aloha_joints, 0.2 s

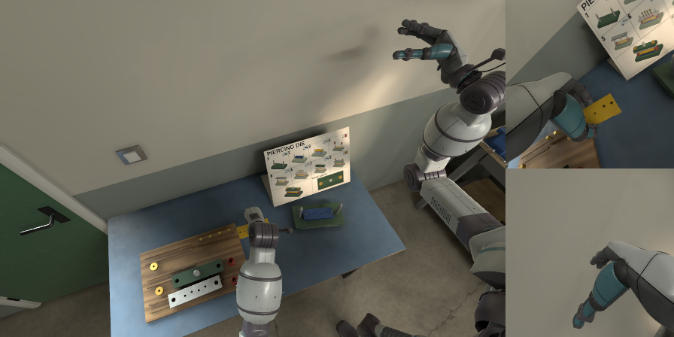R joints 65 39 15 128 23 -91 100, 622 -470 741, 93 36 0, 36 -93 6, 119, tips 21 -14 152, 30 130 154, 6 130 155. L joints 55 28 -41 108 31 -84 21, 710 60 120, 3 8 -100, -90 43 0, 44, tips 21 -26 153, 33 -90 154, 8 -90 154. Torso joints 529. Base. Camera 418 318 1156, 41 -37 -83, -71 -71 -3
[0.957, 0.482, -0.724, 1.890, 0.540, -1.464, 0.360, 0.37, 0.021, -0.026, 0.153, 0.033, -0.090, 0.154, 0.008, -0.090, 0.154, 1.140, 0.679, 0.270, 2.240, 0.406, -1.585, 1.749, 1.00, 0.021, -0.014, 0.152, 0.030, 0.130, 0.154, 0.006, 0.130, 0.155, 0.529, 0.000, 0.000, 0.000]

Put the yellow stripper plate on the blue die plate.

[0.978, 0.435, -0.743, 1.929, 0.549, -1.521, 0.379, 0.24, 0.024, -0.061, 0.143, 0.032, -0.072, 0.150, 0.008, -0.073, 0.149, 1.137, 0.679, 0.273, 2.240, 0.408, -1.584, 1.748, 1.00, 0.021, -0.014, 0.152, 0.030, 0.130, 0.154, 0.006, 0.130, 0.155, 0.529, 0.000, 0.000, 0.000]
